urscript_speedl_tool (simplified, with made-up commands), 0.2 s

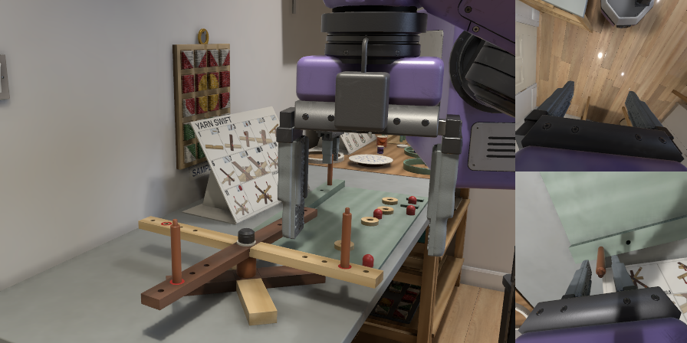R 231 372 1679, 0 100 0, -52 0 -85, 38. L 78 136 381, 0 100 0, 95 0 -32, 94. Base. Camera 490, 0 24 97, 100 0 0

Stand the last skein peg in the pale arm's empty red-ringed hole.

right: speedl(in_tool([0.000, 0.000, 0.000, 0.00, 0.00, 0.00]), a=5)
right: rq_move(254)
left: speedl(in_tool([0.000, 0.000, 0.000, 0.00, 0.00, 0.00]), a=5)
left: rq_move(0)
set_base([0.000, 0.000, 0.00])
